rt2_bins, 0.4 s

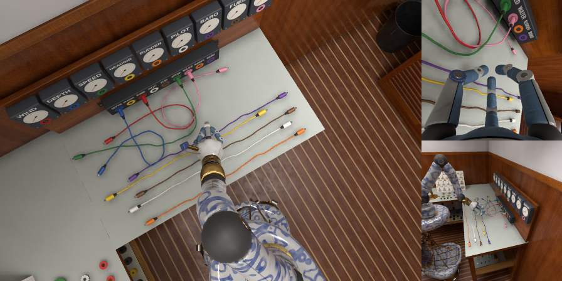R 556 -54 931, 75 -33 -58, -8 -91 41, 16, tips 0 -15 147, 14 8 147, -14 8 147. Base. Camera 342 50 2018, 16 -9 -98, -50 -87 0

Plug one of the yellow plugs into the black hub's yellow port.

0 127 96 127 129 128 70 226 128 128 128 128 128 128 128 128 128 128 128 128
